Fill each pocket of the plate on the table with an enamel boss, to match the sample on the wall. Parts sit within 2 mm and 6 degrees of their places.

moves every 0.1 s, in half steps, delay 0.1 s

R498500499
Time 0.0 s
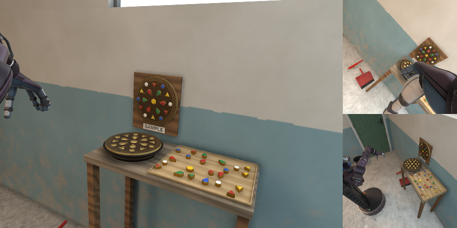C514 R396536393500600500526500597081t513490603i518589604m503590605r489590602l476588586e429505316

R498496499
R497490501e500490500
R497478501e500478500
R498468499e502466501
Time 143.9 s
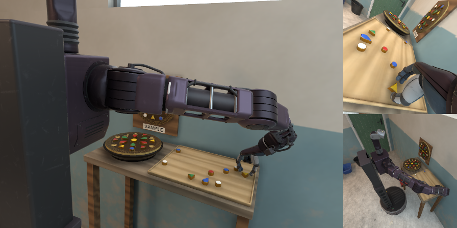C514 R576593428500600500432500573027t513520604i520560605m506560605r492534554l482533549e550520373

R498506499t500500501i500499500m500499500r500500501l500500501
Rt500503500i500497500m500498500r500500499l500500499
R496500499t500501500r500500501l500500501
Rt500499500i500499500
Ri500501500
R498498499
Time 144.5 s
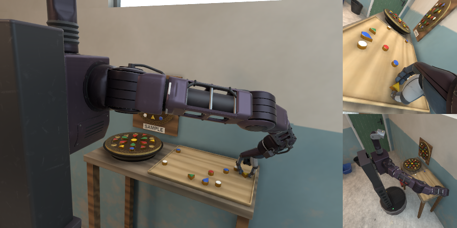C514 R576594428500600500432500573025t513521604i520558605m506558605r492534555l482533550e550521373

Rt500504500i500495500m500495500
Ri500495500
Rt500505500i500495500m500495500
Rt500504500i500495500m500495500
Rt500504500m500496500
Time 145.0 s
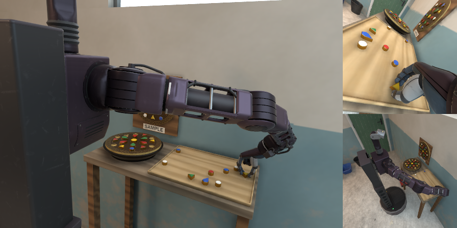C514 R576594428500600500432500573015t513525604i520553605m506553605r492534555l482533550e550521373

Rt500504500
Rt500504499i499498499m500499499l501500499
Rt500504498i499498499r500500498l501500498
R498496499t500507498i499495499m500497499
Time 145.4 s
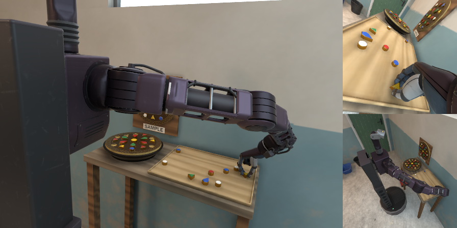C514 R576594428500600500432500573012t513527604i520551606m506551605r492534555l482533549e550521373

R493478502500502500500r500500497l500500498
R485462505500504500500t500506499l500500498
R459462518500512500500
R427470534500520500500t501506499r500501498l500501498
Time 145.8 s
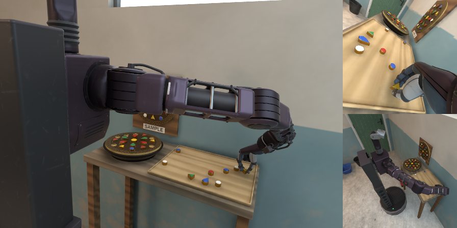C514 R574589429500600500434500575011t512527604i520550606m506551605r492534552l482533547e550519370

R398476546500526500500
R380478554500530500500
R374480558502534501500
R373480560502534501500
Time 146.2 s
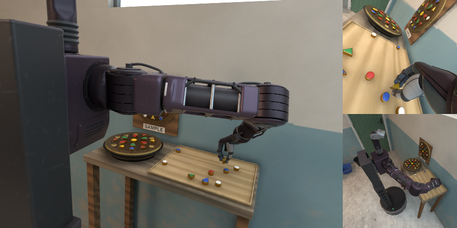C514 R553585439501600499449501586011t513527605i520550606m506550605r492535551l482534546e550515362

R377484557502532501500
R379486556501532503500
R379488556501532503500
R377488557500534500500
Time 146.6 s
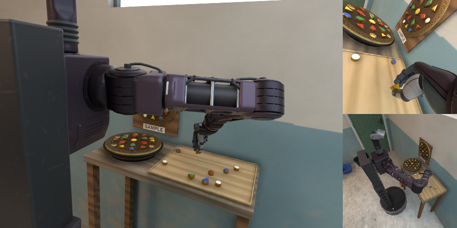C514 R525581452500600500473500596011t513527605i520550606m506550605r492535551l482534546e551513372

R376488559500536500500
R375488561502536501500
R375488561502534501500
R373490560502534501500
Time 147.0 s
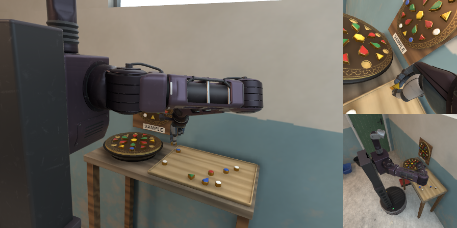C514 R499579465500600499497501600011t513527605i520550606m506550605r492535551l482534546e546516395

R374492558502536501500
R372494559500536500500e409506634
R372494558500534500500e386470634
R374494558500534500500e366446624
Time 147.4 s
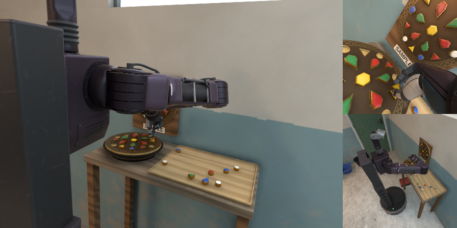C514 R474578478500600499522501598011t513527605i520550606m506550605r492535551l482534546e527516424

R383498553501532498500
R397500544503526499500
R423506532502520501500
R449510521502514501500
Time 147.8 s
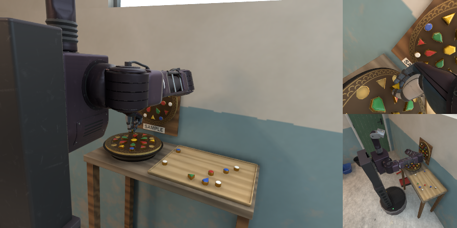C514 R453578488500600500541500591011t513527605i520550606m506550605r492535551l482534546e503515439

R472512511
R490514505500502500500
R498510499
R501506498t502506498
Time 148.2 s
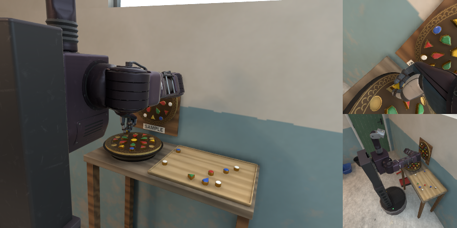C514 R449581489500600500544500590011t513527605i520550606m506550605r492535551l482534546e499517441

hold
hold
hold
hold
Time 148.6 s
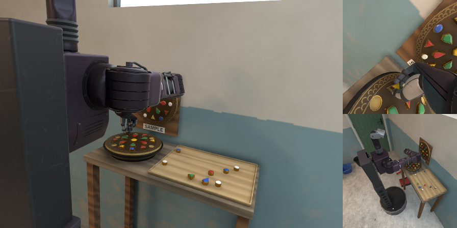C514 R450582489500600500544500590011t514527604i520550606m506550605r492535551l482534546e499518441

Rt501505499
R499498497
hold
Ri499497499
hold
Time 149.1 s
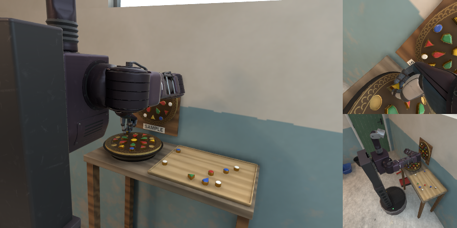C514 R450581489500600500544500590011t514527605i520550606m506550605r492535551l482534546e499518441

hold
R498506499500494500500e497490501
R498512499500488500500e502482501
R498514499e497486501
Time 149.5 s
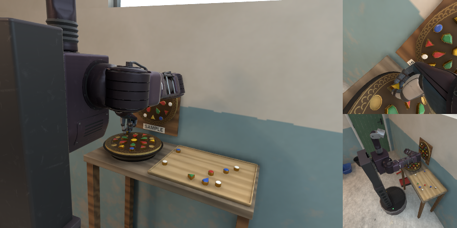C514 R450582489500600500541500591011t514527605i520550606m506550605r492535551l482534546e499516441

R499512497500496500500t500506499m500499500e497496501
R500504500e497494501
hold
hold
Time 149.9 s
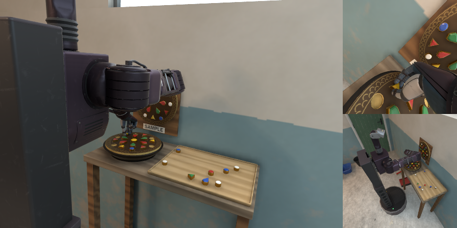C514 R450584489500600500538500592011t514527605i520550606m506550606r492535551l482534546e499515441

hold
Rt500504498i500497499
R498502499501502498500t500502500i500499500m500499500e493490506
Rt500499500i500501500m500501500e489482506
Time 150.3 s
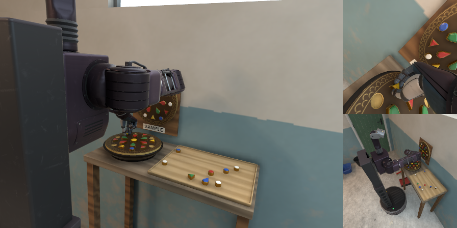C514 R450584489500600500539500592011t513526605i520550606m506550606r492535551l482534546e498514441

R498498499500502500500t500497500i500504500m500504500
R503482499500500500500t500495500i500506500m500506500
R512464496500498500500t500488499i500512499m500512499r500500502l500500501e517472494
R541462488t500492500i499509500m500509500r500499503e541462484
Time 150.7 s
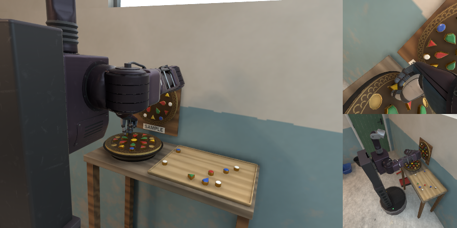C514 R451581489500600500539500592023t513521605i520557606m506557606r492535551l482534546e499510441

R574472480500502500500t499496500i500505500m500505500l500500502e567468470
R605486472500504500500r500499502e581462458
R624492469500506500500m500499500r500500502e588458446
R631500467500506500500l500500501e594480436
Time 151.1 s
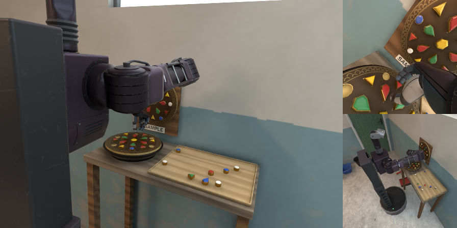C514 R471577484500600501541499591032t512517605i520562606m506562605r492533554l482534548e514502433

R632508465498506499500l500500501e595504428
R627516466498506499500r500500501l501499502e588512423
R624524469498506499500
R610530472e566532425
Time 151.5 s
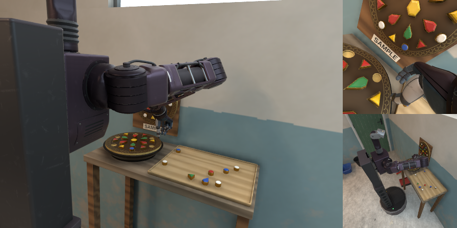C514 R495579478500600500544500590032t512517605i520562606m506561605r492534555l482533549e529503421

R591534475501504498500e551538434
R562534483e529532460
R533532492500502500500e511522483
R511524498e504510495
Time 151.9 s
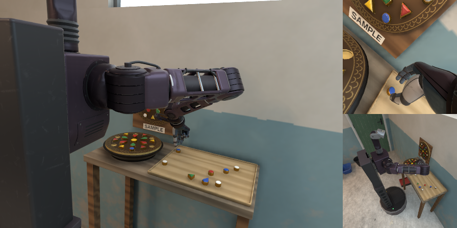C514 R512586474500600500546500589032t512517605i520562606m506561605r492534556l482533550e539509408

R501516498
R498506499
hold
hold
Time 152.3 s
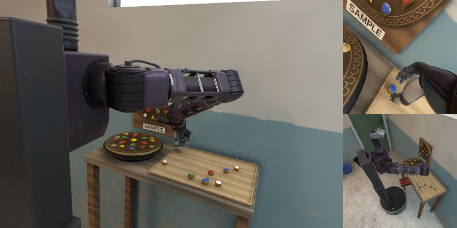C514 R513590474500600500546500589032t512517605i520562606m506561605r492534556l482533550e540511408

hold
R498512499501496498500
R498522499501494498500
R496522499500494500500
R498514499
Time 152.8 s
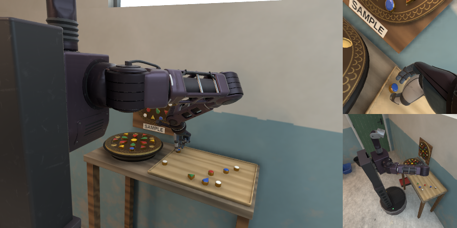C514 R513593474500600500544500590032t512517605i520562606m506561605r492534556l482533550e540513408

hold
R498502499
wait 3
Rt500506500i500493500m500495500
hold
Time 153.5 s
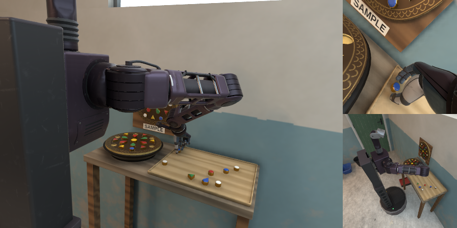C514 R513594474500600500543500590032t512517605i520562606m506561605r492534556l482533550e539514408

Rt500506500i500493500m500495500
Rt500505500i500495500m500494500
Rt500502499i499497499m500499499
Rt501507498i499496499m500497499r500500499
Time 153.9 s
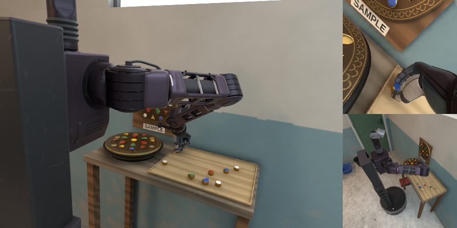C514 R513594474500600500543500590019t512523605i520554606m506555606r492534556l482533550e539514408

Rt501509497i499495498m500497498r500500497l500500498
hold
R496488499t501509498i499493498
R496468499t501508498r500500498l500500498
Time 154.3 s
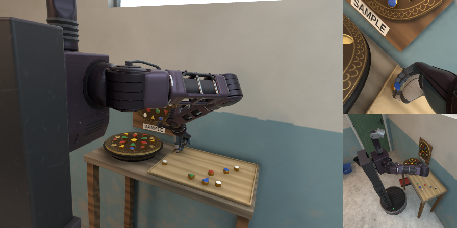C514 R513594474500600500543500590015t512525604i520554605m506553604r492534553l482533548e539514408

R481450504500494500500r500500498
R456442513500482500500r500500498l501500498e491464512
R424442524500466500500e481458527
R399448534500452500500r500500498l500500498e470462540
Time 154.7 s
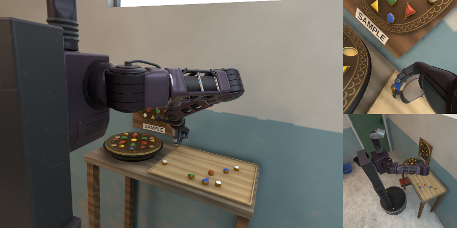C514 R509586475500600500538500592015t512525604i520553605m506553604r492533551l482533546e539509408

R389460536500448500500e459470550
R394480534500452500500e457480550
R416494527500462500500t502510497i499493498m499497499r500501498l500501499
R444510517500474500500t502511497i499492498m499496499l500501499
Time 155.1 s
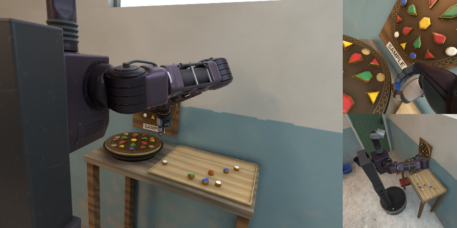C514 R486578483500600500501500600015t512525604i520553605m506553604r492533549l482533544e529502420

R469516507500486500500t502512497
R487518501t501508498i499494498m500498499r499501499l500501499
R496512500
R498506499
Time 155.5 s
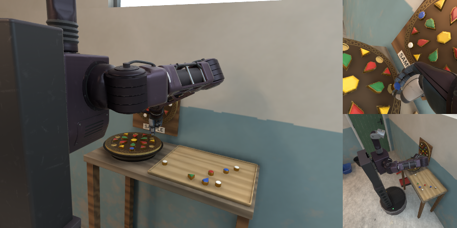C514 R481580485501600500492500600015t512526604i521553606m505552604r492534548l482534543e528504422

Rr500501499
hold
hold
R498506499500502500500
R498512499
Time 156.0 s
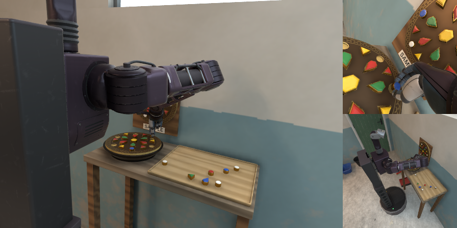C514 R481581485500600500493500600015t512525604i520553605m505553604r492536547l482535543e528505423

R498514499500502500500
R498510499
R498506499
hold
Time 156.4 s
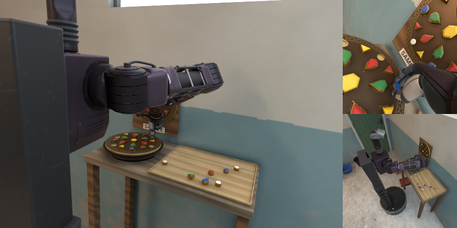C514 R481584485500600500494500600015t512525604i520553605m505553604r492536547l482535543e527507423

hold
R498500499500502500500t501504499i499497499m500499500
Rt501500500i500499500m500499500
R498500499500502500500t500498500i500502500m500502500
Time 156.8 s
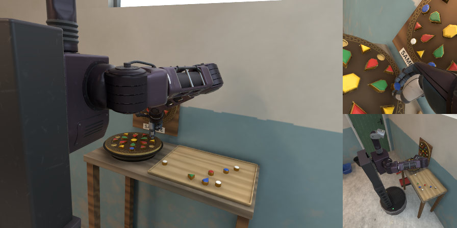C514 R481584485500600500494500600015t512525604i520553605m505553604r492536547l482535543e527507423

R499498497t500496500i500504500m500505500
R501484496t500494500i500508500m500508500r500500501l500500501
R509470493500498500500t500494500i500508500m500506501r500499505l501498503
R535470481i500504500m500504501r500499504l500499503e528472468
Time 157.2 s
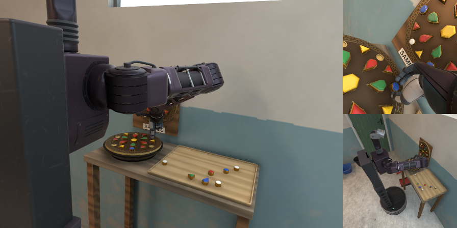C514 R482582485500600500495500600026t512520604i520559605m505559604r492535547l482535543e528507422

R564482467l501498503e544478447
R589490453r500498503l500499504e560498423
R603496446e565510405
R607500445r500499503e563520394
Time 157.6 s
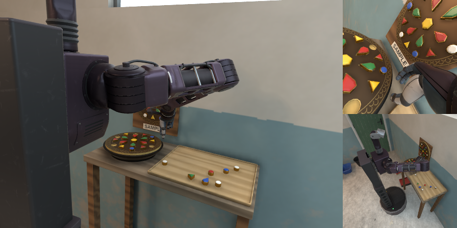C514 R499579476500600500494500600031t512517604i520562605m505561605r492533553l482533548e540504406

R607502445l500500501e553524392
R610504444e540520398
R608506443r500501501e530518400
R607506445e521516407
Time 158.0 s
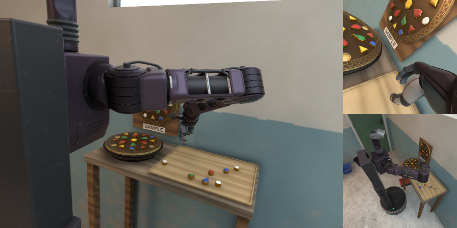C514 R522580464500600500494500600032t512517604i520562605m505561605r492533555l482533549e549508385

R610508444l501500501e514518413
R607510445e509518422
R607512445
R607514445
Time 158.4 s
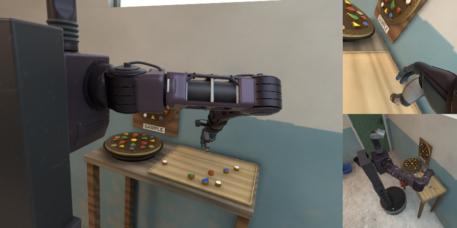C514 R545582452499600500494500600032t512517604i520562605m505561605r492534555l482533550e551512368

R607514447
R594516451
R582518459
R558518471
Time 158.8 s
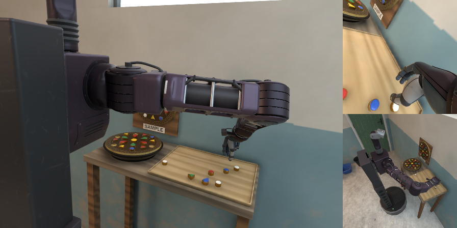C514 R566586442499600500494500600032t512517604i520562605m505561605r492534555l483533550e550514362

R535518481
R514516491
R503512499
R497506501
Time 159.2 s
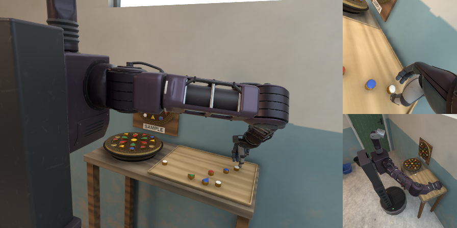C514 R571589439500600500494500600032t512517604i520562605m505561605r492534555l483533550e550516362

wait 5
R497498501
hold
hold
hold
R497512501
